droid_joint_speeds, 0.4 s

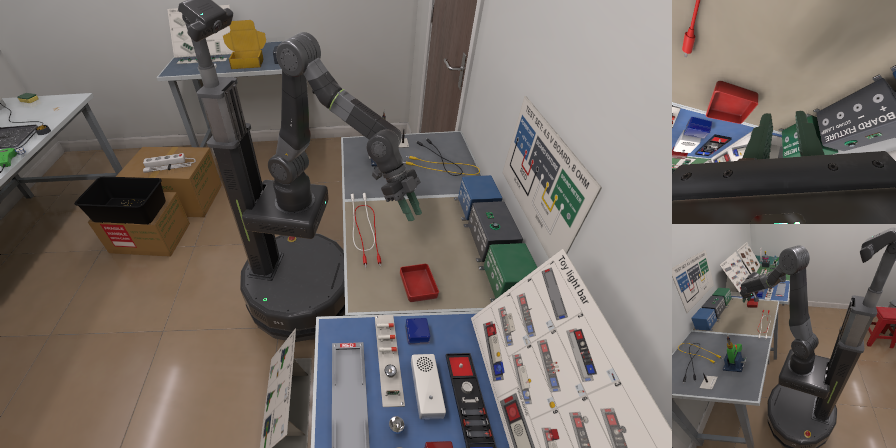R joints 18 22 94 -15 31 24, 549 -258 929, 48 -29 -83, 53 85 1, 26. Torso joints 304. Base. Camera 563 -1129 1699, -21 70 -68, 97 23 -6

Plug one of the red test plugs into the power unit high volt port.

[0.09, 0.06, 0.34, -1.02, 0.05, 1.75, 0.77, 0.000, 0.000, 0.000, 0.000]
